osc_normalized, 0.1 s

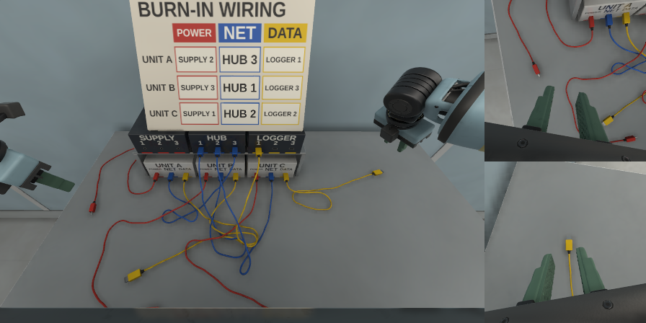R 582 -426 161, 24 -45 -86, -89 -46 0, 30. L 414 383 202, 30 -10 -95, -34 -94 -1, 30. Base. Head 0 48. Camera 165 0 546, 67 0 -74, 0 -100 0

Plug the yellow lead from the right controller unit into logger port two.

[0.011, -0.002, -0.120, 0.001, -0.002, -0.057, 0.45, 0.000, 0.000, 0.000, 0.000, 0.000, 0.000, 0.45, 0.000, 0.000, 0.000, 0.000, 0.000]
